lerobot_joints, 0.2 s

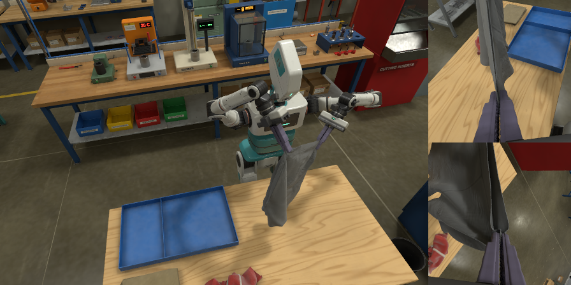R joints 146 32 -99 60 -60 91 92, 535 -186 637, 56 32 -77, 63 43 64, 4. L joints 121 54 -79 118 117 -68 13, 400 64 445, 32 -61 -72, -87 -50 3, 4. Torso joints 402. Base. Camera 1160 -601 1386, -70 14 -70, 24 97 -4
{"right_j1.pos": 145.7, "right_j2.pos": 32.1, "right_j3.pos": -98.7, "right_j4.pos": 59.9, "right_j5.pos": -59.9, "right_j6.pos": 90.9, "right_j7.pos": 92.0, "right_grip.pos": 3, "left_j1.pos": 120.9, "left_j2.pos": 53.6, "left_j3.pos": -78.9, "left_j4.pos": 117.6, "left_j5.pos": 117.3, "left_j6.pos": -68.4, "left_j7.pos": 13.4, "left_grip.pos": 3, "t1.pos": 402.0, "forward.pos": 0.0, "left.pos": 0.0, "turn_left.pos": 0.0}

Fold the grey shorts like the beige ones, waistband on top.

{"right_j1.pos": 145.0, "right_j2.pos": 34.1, "right_j3.pos": -99.1, "right_j4.pos": 61.6, "right_j5.pos": -60.7, "right_j6.pos": 89.8, "right_j7.pos": 92.0, "right_grip.pos": 4, "left_j1.pos": 125.2, "left_j2.pos": 50.2, "left_j3.pos": -78.3, "left_j4.pos": 113.2, "left_j5.pos": 120.8, "left_j6.pos": -74.7, "left_j7.pos": 15.2, "left_grip.pos": 4, "t1.pos": 401.5, "forward.pos": -0.1, "left.pos": 0.0, "turn_left.pos": 0.0}
